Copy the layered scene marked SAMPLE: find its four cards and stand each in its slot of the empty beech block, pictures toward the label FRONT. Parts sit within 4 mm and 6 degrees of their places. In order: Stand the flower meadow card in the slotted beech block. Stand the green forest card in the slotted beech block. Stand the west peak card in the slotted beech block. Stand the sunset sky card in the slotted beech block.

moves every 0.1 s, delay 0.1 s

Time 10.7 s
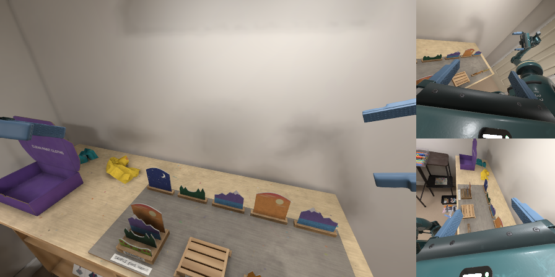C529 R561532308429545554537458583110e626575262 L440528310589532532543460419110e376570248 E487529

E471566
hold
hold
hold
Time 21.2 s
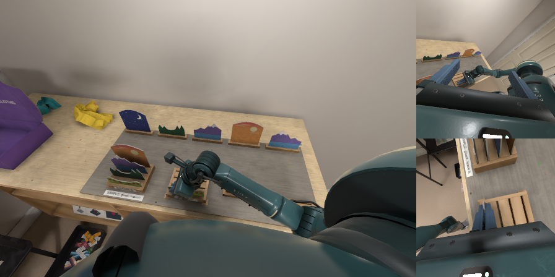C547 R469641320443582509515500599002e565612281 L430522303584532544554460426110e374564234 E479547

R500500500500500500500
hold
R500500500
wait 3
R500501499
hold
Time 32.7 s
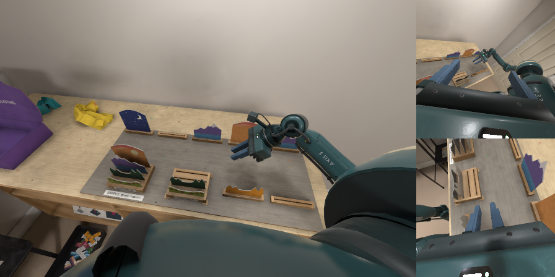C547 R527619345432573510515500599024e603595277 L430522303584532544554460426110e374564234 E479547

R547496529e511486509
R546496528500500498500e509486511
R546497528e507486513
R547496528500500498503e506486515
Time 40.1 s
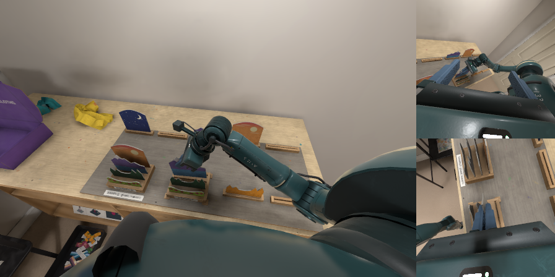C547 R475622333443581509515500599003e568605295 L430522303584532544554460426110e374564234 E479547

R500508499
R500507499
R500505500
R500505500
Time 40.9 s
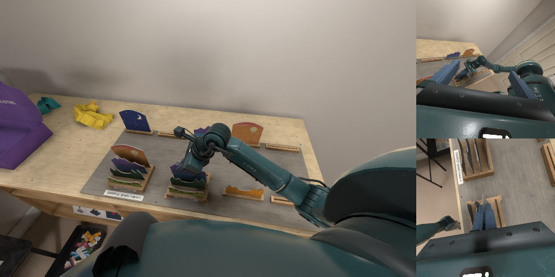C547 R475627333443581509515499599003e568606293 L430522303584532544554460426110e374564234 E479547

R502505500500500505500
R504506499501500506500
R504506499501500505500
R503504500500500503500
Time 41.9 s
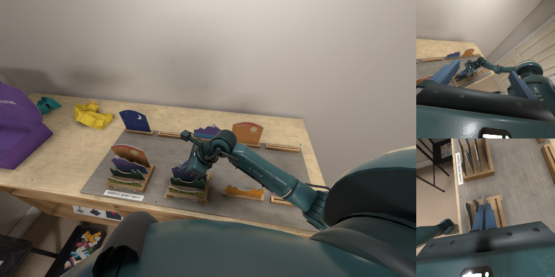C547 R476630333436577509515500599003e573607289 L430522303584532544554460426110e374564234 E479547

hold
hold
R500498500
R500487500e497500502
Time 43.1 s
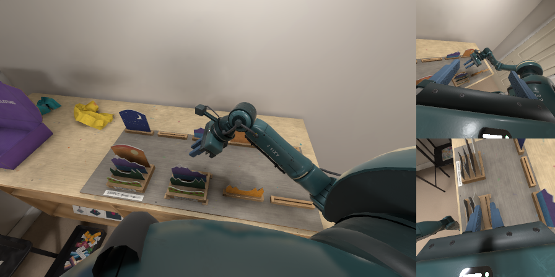C547 R492612343436576510515500599022e583600295 L430522303584532544554460426110e374564234 E479547

R546495531e523485502
R546495531e521485503
R547495531500500499504e519485504
R547495531e516485505
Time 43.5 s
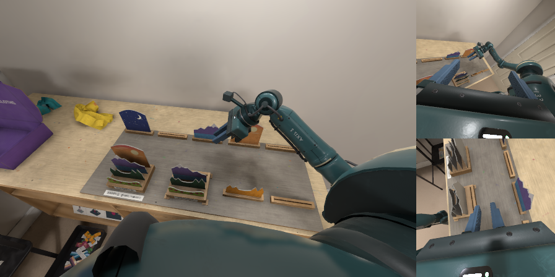C547 R511610356436576510515500599026e592593296 L430522303584532544554460426110e374564234 E479547

R546494531e513485505
R546494531e511485507
R545495530500500500504e509485509
R544498529e506486509
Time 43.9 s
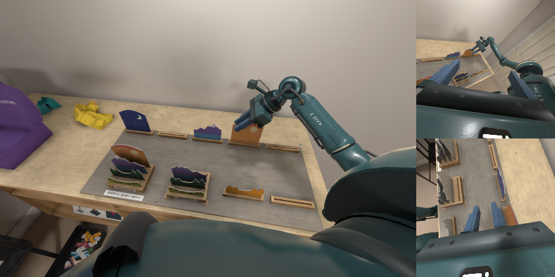C547 R531607369436576509515500599030e597587299 L430522303584532544554460426110e374564234 E479547

R541500527e503488509
R530507520
R518512512
R508513505
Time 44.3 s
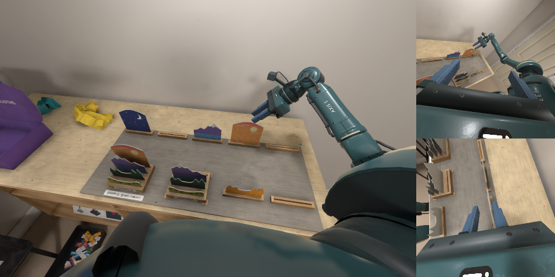C547 R545609379436576509515501599030e597584302 L430522303584532544554460426110e374564234 E479547

R502510502
R500507500
R500504500
R500502500
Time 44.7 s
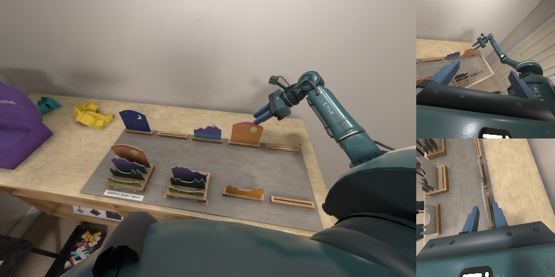C547 R547612379436576509515500599030e597584302 L430522303584532544554460426110e374564234 E479547

hold
hold
hold
R500508499500500500496
R500517498501500500486
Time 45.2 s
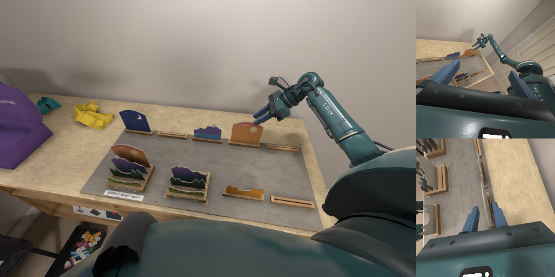C547 R547613379436577509515500599030e597585302 L430522303584532544554460426110e374564234 E479547

R500522498
R501520499500500501485
R501517500
R500512500
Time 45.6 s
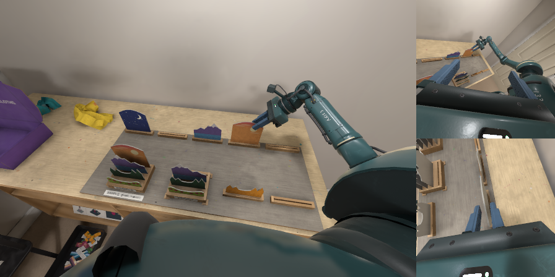C547 R547621379436576509515500599015e596587300 L430522303584532544554460426110e374564234 E479547

R500506500
R500502500
hold
R500500500500500499485
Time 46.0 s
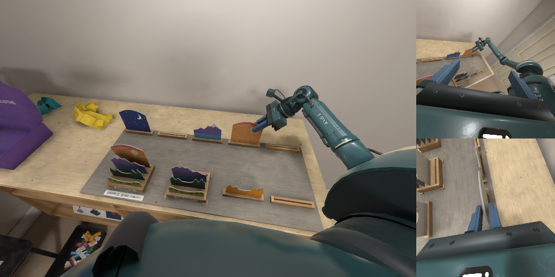C547 R547624379436576509515500599015e596588300 L430522303584532544554460426110e374564234 E479547

R500500500
hold
hold
hold
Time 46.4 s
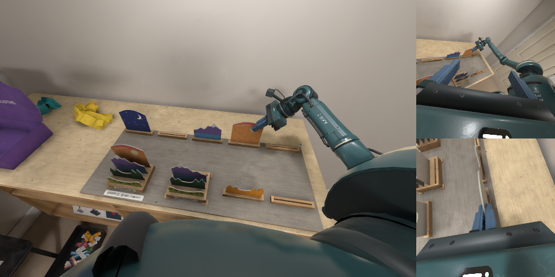C547 R547624379436576509515500599002e596587300 L430522303584532544554460426110e374564234 E479547

hold
R500499500
R500491500
R498482499
R491479493
R480482485500500501500e502504493
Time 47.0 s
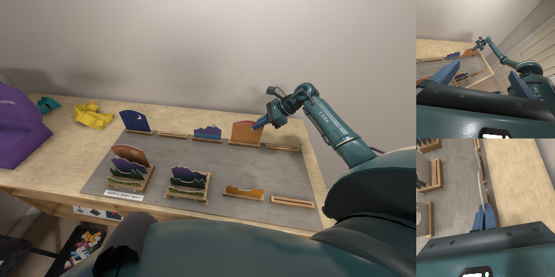C547 R546619378436577509515500599002e597586300 L430522303584532544554460426110e374564234 E479547

R468487476500500502500e500510488
R459491469500500502500e499513486
R454493466500500503500e497514486
R454494465e495514488
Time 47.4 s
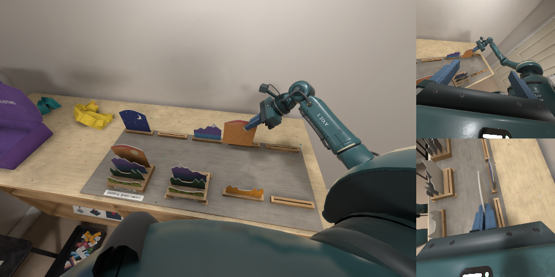C547 R532614368435575510515500599002e597591295 L430522303584532544554460426110e374564234 E479547

R454495465500499502500e492513490
R454495465500499502500
R454494466500500503500
R455495466
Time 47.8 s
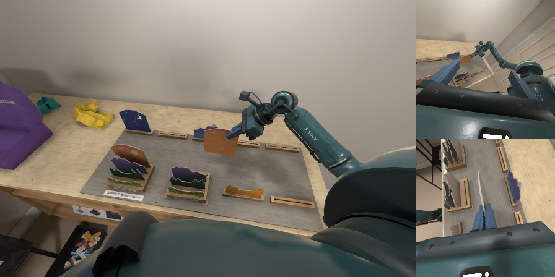C547 R515612355433574510515500599002e594595292 L430522303584532544554460426110e374564234 E479547

R457495468500500502500e482514496
R461496471500499503500e480514497
R469498477e483511497
R478501484
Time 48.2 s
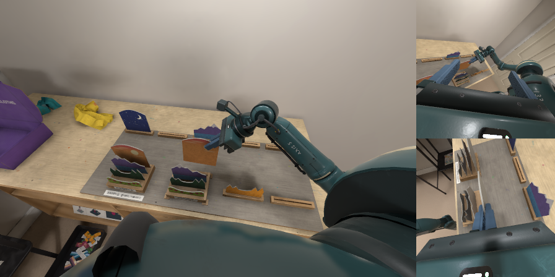C547 R496610341431571510515500599002e585601290 L430522303584532544554460426110e374564234 E479547

R489505491
R496509497
R500507500
hold
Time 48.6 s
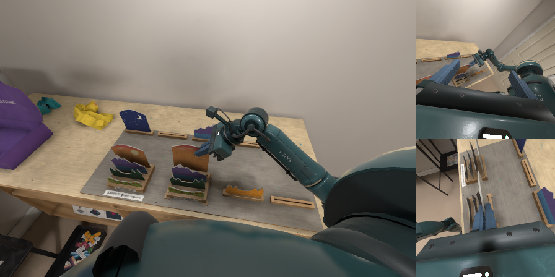C547 R491612337430571510514500599002e584603289 L430522303584532544554460426110e374564234 E479547

hold
R500500500
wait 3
R500504500
R500508501
R500510501
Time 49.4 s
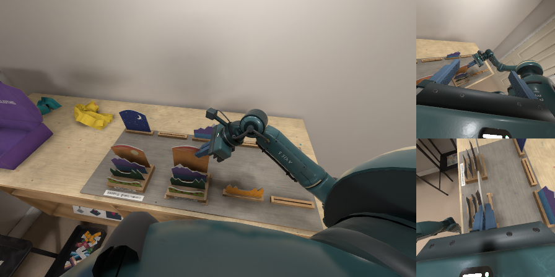C547 R491613337430571510514500599002e584603289 L430522303584532544554460426110e374564234 E479547

R500509500
R500507500
R500506500
R500505500
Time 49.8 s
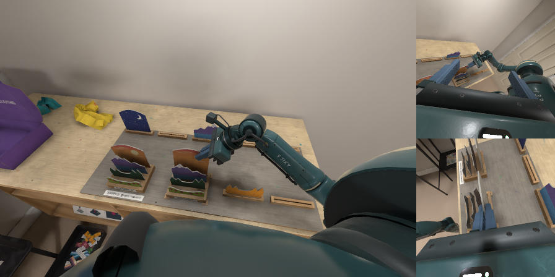C547 R491617338430571510514500599002e584603287 L430522303584532544554460426110e374564234 E479547

R500504500
R502503500
R502503499
R500504499500500498500
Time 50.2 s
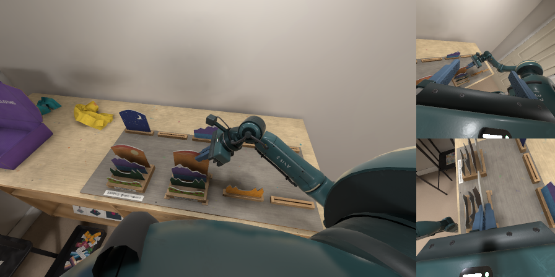C547 R492619338431571510514500599002e585604286 L430522303584532544554460426110e374564234 E479547

R497506500500500496500
R495508501499500494500
R495507501499500494500
R497504501
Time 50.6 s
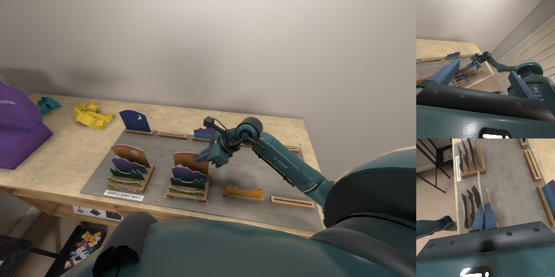C547 R491621338434574510515500599002e583604288 L430522303584532544554460426110e374564234 E479547

R499501500
hold
hold
R500501500500500500514
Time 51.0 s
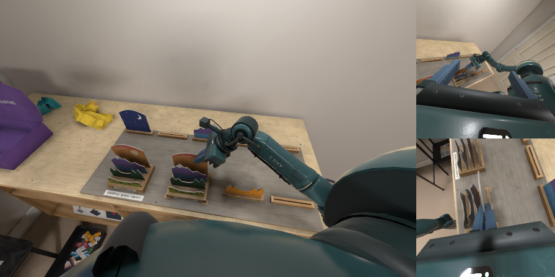C547 R490622338436576510515500599002e581604289 L430522303584532544554460426110e374564234 E479547

hold
hold
hold
R500493500
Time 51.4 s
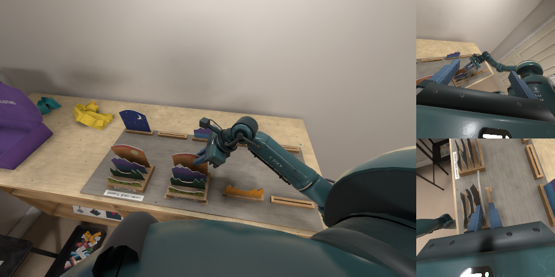C547 R490622338436577510515500599016e582604289 L430522303584532544554460426110e374564234 E479547

R500481500
R501467500
R505458499e497493517
R516459498500500500515e506491512
